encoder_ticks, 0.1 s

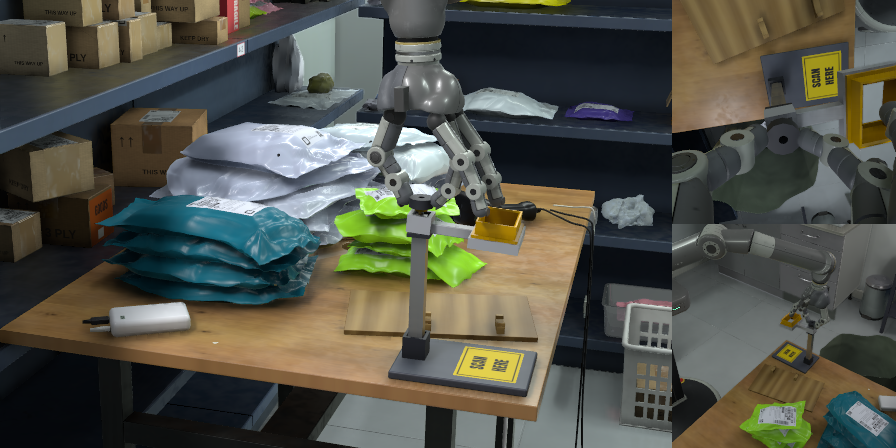R joints -37 57 9 48 -33 94 -165, 601 478 252, -7 0 -100, -100 0 7, 25, tips 0 -26 175, 30 94 177, 0 22 177, -30 95 176. Torso joints 815. Camera 57 1751 639, 45 -84 -30, -88 -47 1
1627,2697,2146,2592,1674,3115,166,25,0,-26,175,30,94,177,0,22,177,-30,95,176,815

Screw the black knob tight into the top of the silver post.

1627,2700,2146,2588,1674,3117,164,11,0,1,163,30,94,177,0,-19,156,-30,94,176,815
